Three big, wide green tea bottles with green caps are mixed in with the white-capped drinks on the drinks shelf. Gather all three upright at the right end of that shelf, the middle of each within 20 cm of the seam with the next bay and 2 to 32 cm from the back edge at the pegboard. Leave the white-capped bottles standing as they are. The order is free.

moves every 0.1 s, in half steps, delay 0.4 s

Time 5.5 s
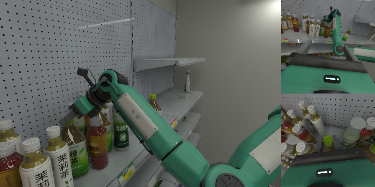C514 R436550372420559510513500599032e542568318 L536535269441514579579488561110e601610196

hold
hold
hold
R509490499
R512488499
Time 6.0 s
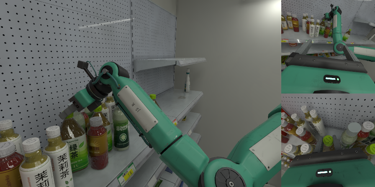C514 R437545372420559510513500599032e541565319 L536535269441514579579488561110e601609196

hold
hold
R506492498500500503500
hold
hold
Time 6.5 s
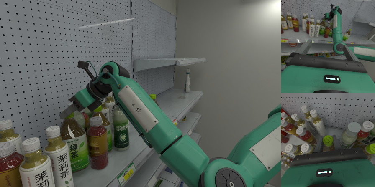C514 R437545372420559510513500599032e541565318 L536535269441514579579488561110e601609196

R506490501
R506480501
R507460500
R507436500
R507410500
R506394498
